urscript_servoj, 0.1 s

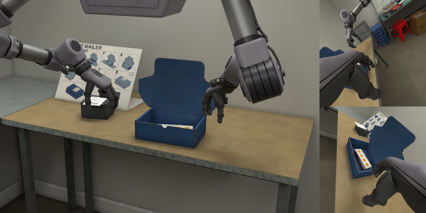R joints -32 26 118 -134 54 138, 255 -183 937, 0 0 -100, 71 70 0, 65, tips 15 6 124, 24 87 125, 5 87 125, -11 40 66, -27 38 59. L joints -49 39 122 -112 54 101, 123 191 958, 1 -3 -100, -18 98 -3, 66, tips 15 -7 125, 24 -87 125, 5 -87 126, -11 -40 66, -27 -38 59. Torso joints 627. Base. Camera -1052 -482 1415, 88 34 -32, 36 -93 1
servoj([-0.5584, 0.4484, 2.0537, -2.3464, 0.9386, 2.4060]) # right
rq_move(82) # right
set_thumb([0.015, 0.006, 0.124]) # right
set_index([0.024, 0.087, 0.125]) # right
set_middle([0.005, 0.087, 0.125]) # right
set_ring([-0.011, 0.040, 0.066]) # right
set_little([-0.027, 0.038, 0.059]) # right
servoj([-0.8546, 0.6803, 2.1297, -1.9609, 0.9372, 1.7552]) # left
rq_move(81) # left
set_thumb([0.015, -0.007, 0.125]) # left
set_index([0.024, -0.087, 0.125]) # left
set_middle([0.005, -0.087, 0.126]) # left
set_ring([-0.011, -0.040, 0.066]) # left
set_little([-0.027, -0.038, 0.059]) # left
set_torso([0.627])
set_base([0.000, 0.000, 0.0000])

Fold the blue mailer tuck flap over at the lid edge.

servoj([-0.4986, 0.3642, 2.0141, -2.3638, 1.0015, 2.2947]) # right
rq_move(122) # right
set_thumb([0.015, 0.015, 0.124]) # right
set_index([0.023, 0.077, 0.125]) # right
set_middle([0.005, 0.078, 0.125]) # right
set_ring([-0.012, 0.041, 0.065]) # right
servoj([-0.8259, 0.7388, 2.0770, -1.7368, 0.8526, 1.6853]) # left
rq_move(80) # left
set_base([0.000, 0.000, -0.0001])
